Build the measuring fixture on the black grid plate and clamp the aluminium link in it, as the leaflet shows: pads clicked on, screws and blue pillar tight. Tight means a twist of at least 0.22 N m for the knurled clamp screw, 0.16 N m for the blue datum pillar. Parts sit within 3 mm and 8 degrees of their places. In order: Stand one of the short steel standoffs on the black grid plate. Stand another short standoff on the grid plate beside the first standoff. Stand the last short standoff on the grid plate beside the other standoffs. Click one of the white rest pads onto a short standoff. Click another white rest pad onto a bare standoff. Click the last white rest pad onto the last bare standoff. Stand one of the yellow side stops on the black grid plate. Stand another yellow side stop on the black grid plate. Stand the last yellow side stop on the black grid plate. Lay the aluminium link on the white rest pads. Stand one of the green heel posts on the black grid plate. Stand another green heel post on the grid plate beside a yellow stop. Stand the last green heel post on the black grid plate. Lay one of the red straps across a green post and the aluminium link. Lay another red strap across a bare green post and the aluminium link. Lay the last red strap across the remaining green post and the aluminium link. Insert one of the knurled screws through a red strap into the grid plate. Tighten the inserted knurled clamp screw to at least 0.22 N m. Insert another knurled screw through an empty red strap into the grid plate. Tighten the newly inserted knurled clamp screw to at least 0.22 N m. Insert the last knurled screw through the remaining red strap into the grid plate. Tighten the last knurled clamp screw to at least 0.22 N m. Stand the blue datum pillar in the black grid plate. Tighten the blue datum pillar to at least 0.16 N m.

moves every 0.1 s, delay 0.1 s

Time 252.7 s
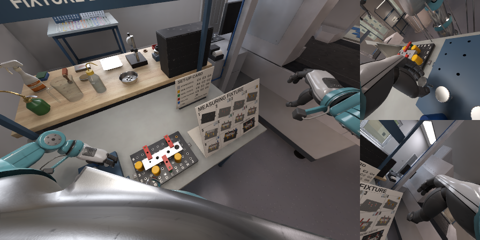C553 R595569331514583554520444580065t515506625i524587625m507587626e630562231 L417644293500600500400500498030t515475625i524431626m507429626e377570232 E514553

Lt500495500i500506500m500506500
Lt500500499i500501500m500506500
Lt500495499i500502499m500501499
Lt501491498i499503499m500501499
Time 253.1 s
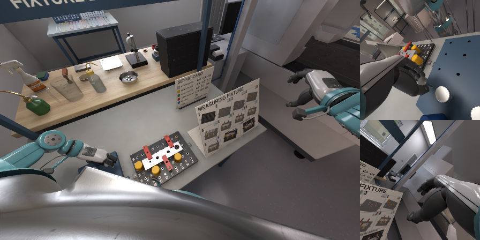C553 R595569331514583554520444580065t515506625i524587625m507587626e630562231 L417644293500600500400500498025t515475625i524434626m507434626e377570232 E514553

L500495500t501491498
L500485500m500503499
L501473501500499500500i500504499e500497492
L502462501500498500500e507507486
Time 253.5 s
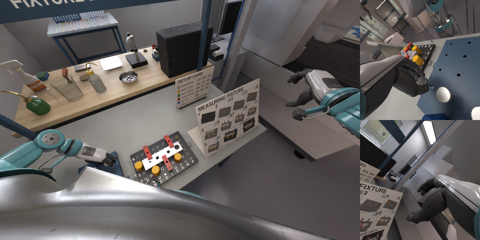C553 R595569331514583554520444580065t515506625i524587625m507587626e630562231 L417640293500600500400500497024t515472624i524434626m507433626e377569230 E514553

L510462504500494500500i499505499e510513489
L525472510499490500500e506511501
L539483516499487500500
L545490519500486500500
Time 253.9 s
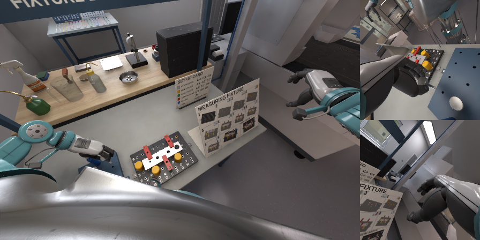C553 R595569331514583555520444580065t515506625i524587625m507587626e630562231 L424626296500600500401500487024t515472624i524434626m507433626e379573230 E514553

L547494520500485499500
L547495520501485499500
L548495520501485499500
L548495520500486499500e516526533
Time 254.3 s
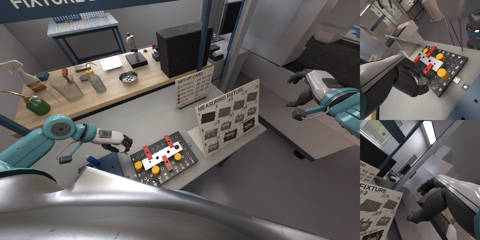C553 R595569331514583554520444580065t515506625i524587625m507587626e630562231 L443624305500600500406500466024t515472624i524434626m507433626e381579242 E514553

L548495520500486500500e525533534
L548495520501485500500e533536533
L548494519501485499500e540536531
L547494519500486499500e547534530
